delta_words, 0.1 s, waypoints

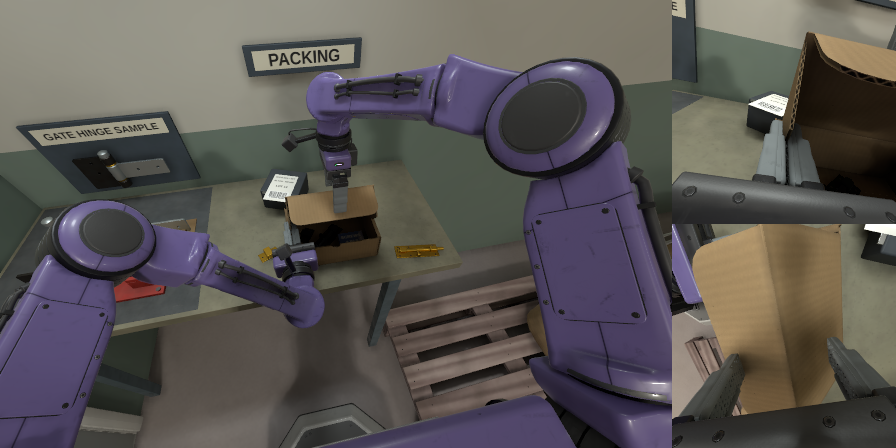R -2 432 456, 2 100 -9, -21 9 97, 90. L -113 522 425, -22 2 97, 97 -1 22, 7. Base. Camera 630, 0 77 64, 100 0 0

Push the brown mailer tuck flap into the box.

R left 2 down 17 away 6 tipaway 0 close 1 L right 1 up 1 tipaway 0 B500500500
